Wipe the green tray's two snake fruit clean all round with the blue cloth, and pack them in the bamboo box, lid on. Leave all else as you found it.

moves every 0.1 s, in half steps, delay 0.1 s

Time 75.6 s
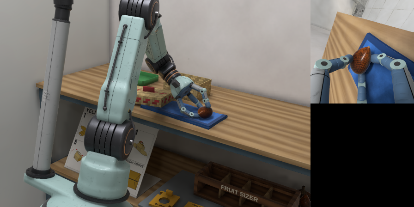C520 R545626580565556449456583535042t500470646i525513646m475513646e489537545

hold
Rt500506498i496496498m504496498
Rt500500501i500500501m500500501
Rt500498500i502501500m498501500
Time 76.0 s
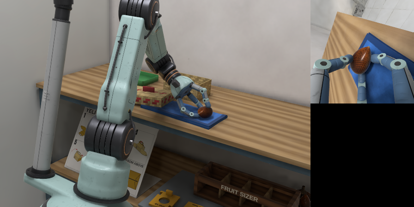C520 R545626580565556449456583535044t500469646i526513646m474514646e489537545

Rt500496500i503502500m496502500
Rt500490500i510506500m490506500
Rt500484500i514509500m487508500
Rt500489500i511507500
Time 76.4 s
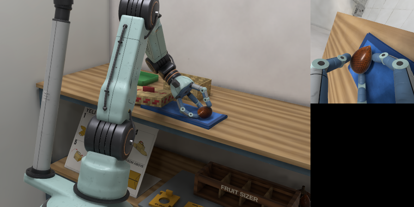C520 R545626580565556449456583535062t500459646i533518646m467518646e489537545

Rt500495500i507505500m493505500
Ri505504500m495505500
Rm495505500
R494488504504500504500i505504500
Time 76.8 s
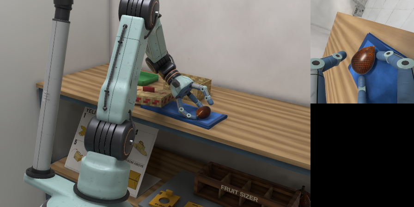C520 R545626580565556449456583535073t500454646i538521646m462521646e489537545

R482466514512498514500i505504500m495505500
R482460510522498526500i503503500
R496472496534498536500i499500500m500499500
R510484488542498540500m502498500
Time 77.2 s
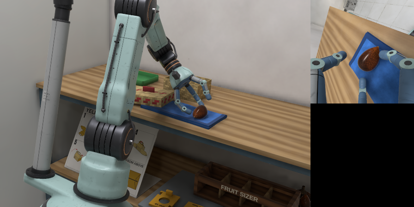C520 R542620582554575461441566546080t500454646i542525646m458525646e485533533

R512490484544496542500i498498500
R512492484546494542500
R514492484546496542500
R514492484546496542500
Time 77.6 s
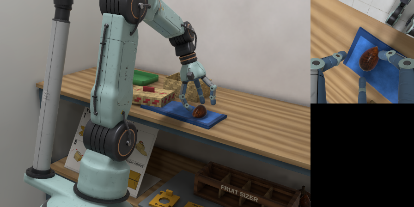C520 R544619579526596491425526560077t500454646i541523646m459524646e477529520

R514494484546496540500
R514496484544496540500
R516496484546494542500
R514498488542494536500
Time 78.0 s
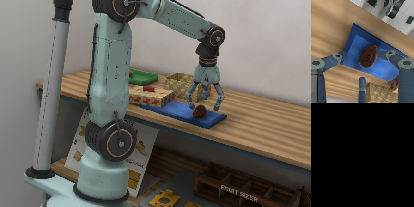C520 R547617576495597525422480559077t500454646i540523646m459524646e475530525

R510498490532496528500
R506498494520498518500
R502500498510500508500
hold
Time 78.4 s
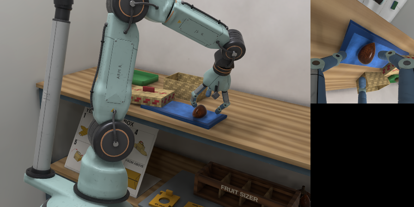C520 R548617575481589541425459553077t500454646i540523646m459524646e481531528

R498500500
hold
R492508504t500505500i496498500m504497500
R476524512
R472534518t500505500i496498500m504497500
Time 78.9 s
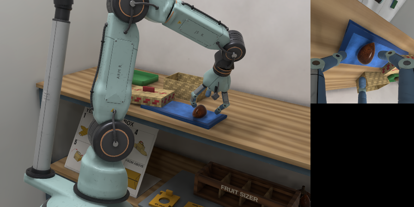C520 R546618576481589541425459553073t500456646i539522646m461523646e480531528

R482534518t500505500i496498500m504498500
R494526512t500505500i496498500m504498500
Rt500505500i496498500m504498500
R500502500t500505500i496498500m504498500
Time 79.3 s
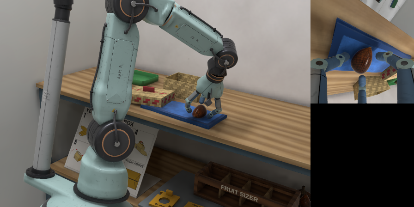C520 R543625579480589541425459553063t500462647i535520646m465520646e481531528

Rt500505500i496498500m504498500
Rt500505500i496498500m504498500
Rt500505500i496498500m504498500
Rt500505500i496498500m504498500
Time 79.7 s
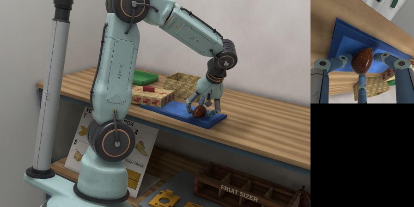C520 R543625579481589541425459553052t500468646i530518646m470518646e481531528

Rt500502500i496498500m504498500
Rt500499500i501500500m504498500
Rt500503499i498498499m502499499
Rt500508498i493495498m507496498
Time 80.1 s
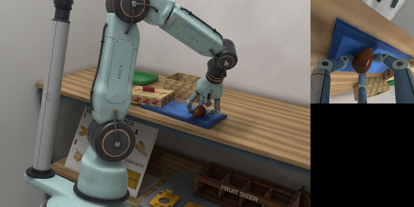C520 R543625579481589541425459553049t500469647i529517647m473516647e481531528

Rt500512496i486492495m511493495
Rt500512496i485491495m512492495
hold
R494492508496498502500i487492495
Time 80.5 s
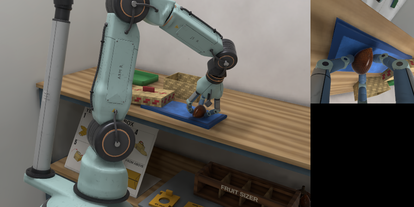C520 R543625579481589541425459553044t500472646i527516646m474515646e481531528

R482474522492496508500
R474470536482494518500i488492496
R470486544470490530500
R470502550462486538500
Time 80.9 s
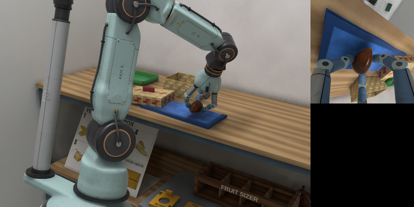C520 R538620584471591530427458554044t500472646i527516646m474515646e487532530

R468506550460486542500
R466506548460486542500
R466508546460486542500
R470508542466488536500
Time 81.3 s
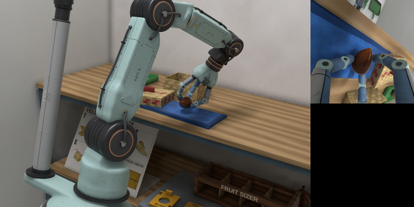C520 R530621594443582498434455561044t500472646i527516646m474515646e505542546

R478506534474492530500
R486504520482494520500
R494502508
hold
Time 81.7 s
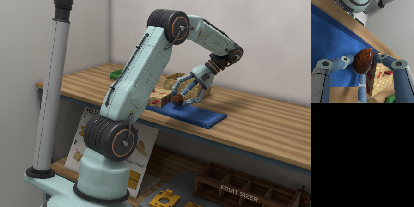C520 R526622600429568479438456565044t500472646i527516646m474515646e512550555

hold
hold
R506512496
R512522490502502500500
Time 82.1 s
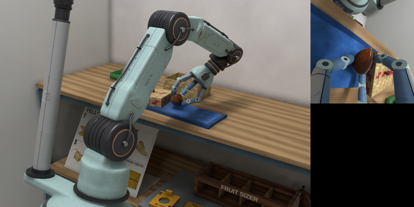C520 R525622600429568480438455565044t500472646i527516646m474515646e512550555

R520516484504502498500i489491495m511493496
R526504478506502494500
R520500478512504486500
R508498482518506480500
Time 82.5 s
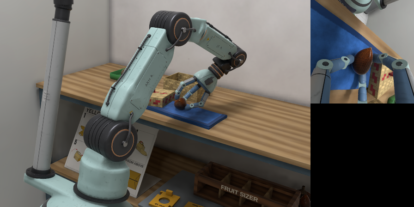C520 R530625596431571484438454564044t500472646i528516646m474515646e511548551

R500498484524506476500
R498498486526508474500
R496498484524508474500
R496498484524508474500
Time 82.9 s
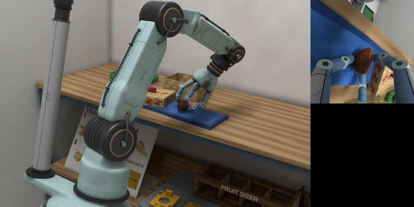C520 R531625593444583502434454560044t500472646i528516646m475516646e500539541

R496498486526508474500
R496500484526508474500
R496500484526508474500
R496500484526508474500i487492495m510491496
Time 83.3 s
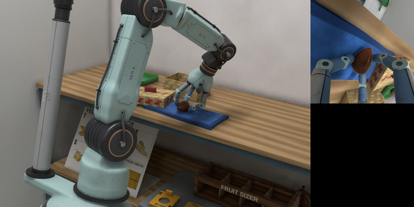C520 R530625590462590522429456555044t500472646i528516646m474515646e487532531

R496500486524508474500
R496500486526508474500
R496502486526508476500
R496502484526508476500
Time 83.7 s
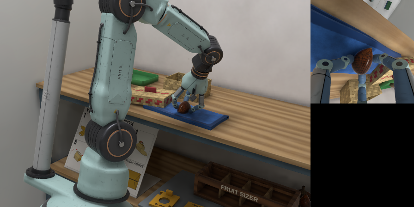C520 R530625588481589543424459550044t500472646i527516646m474514646e473530522

R496500484526508476500
R498500486524508476500i489491496m511493496
R502498486514508474500
R508498486502508474500
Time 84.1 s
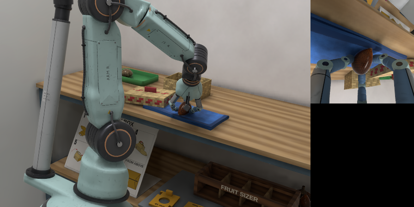C520 R530625585500581559420464548044t500472646i527516646m474514646e460530517

R512498488490508476500
R516496490482508478500
R514496494478508482500
R512498498476508486500
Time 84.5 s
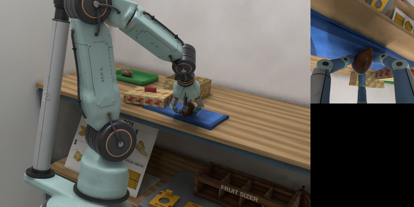C520 R533624582517584552418483555044t500472646i527516646m474514646e456530510

R510500500474506488500
R508500500476506488500
R508500502476506488500
R508500500474506488500
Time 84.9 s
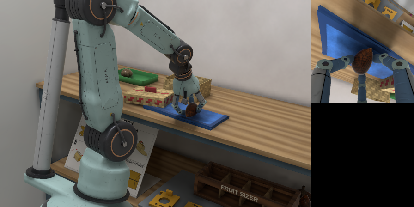C520 R535624582528589535420502560044t500472646i527516646m474515646e462529506

R510500500472506486500
R512502500468508484500
R512502500468508482500
R512502500468508482500
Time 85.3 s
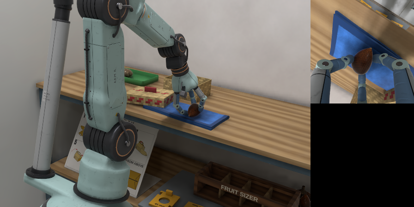C520 R538624581539591513425524561044t500472646i527516646m474515646e471529509

R512504500468510482500
R514504502468510482500t500511496i490490496
R512504502468508482500
R512506498468508484500
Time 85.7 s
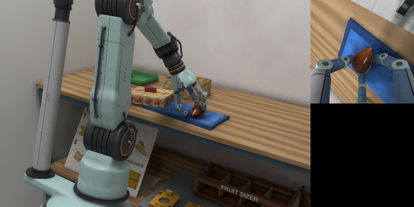C520 R541624581552585489434548557044t500472646i527516646m474515646e480530519

R512506498466508484500
R512506500466508482500
R512508500468508482500
R512508498468508482500
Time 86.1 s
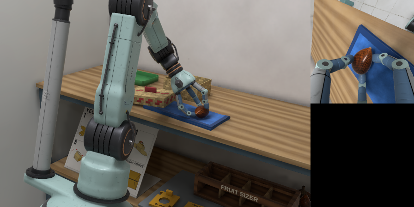C520 R544625580561571466445569546044t500471646i527515646m474515646e486533534

R512508498472506484500
R510508498478504488500
R506504498488502494500t500512496i488492496
R502504498
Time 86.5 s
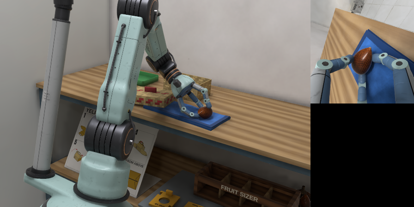C520 R546626580566557451454582534044t500471646i528515646m474514646e488537544

hold
Ri487493496m512493496
R500496500
R500474512506500508500
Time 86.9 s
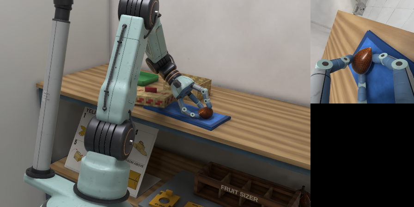C520 R546626580566556451455583534043t500471646i527515646m474514646e488537544

R500448528512498516500
R498426540518494522500
R498418552520490526500
R498428566524486532500
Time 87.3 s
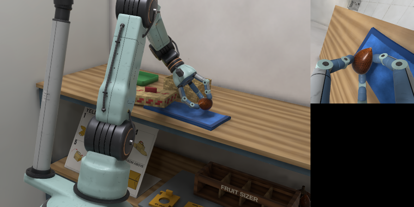C520 R545614587559569459443572540044t500472646i527516646m474515646e486533536

R497444578528482540500
R497462586530480546500
R499478594532478548500
R499490596530476550500
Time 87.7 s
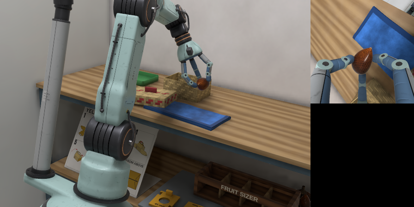C520 R544603605537591482419541542044t500472646i527516646m474515646e488534538

R499496598528476552500
R499502598526478554500
R501506598526478556500
R501508598522478556500
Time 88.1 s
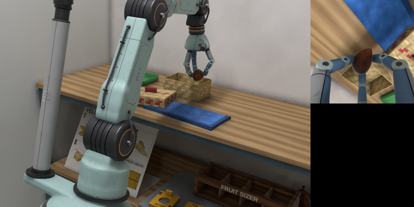C520 R542602627499600505405497531044t500472646i527516646m474515646e499543552

R501512594520478554500
R499516580516482546500
R500516558510488536500
R498512530504494520500
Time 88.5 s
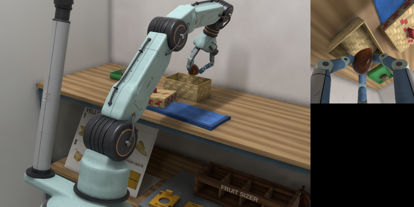C520 R541604646462592514409460514044t500472646i527516646m474515646e516564570

hold
R500500500500500502500
hold
hold
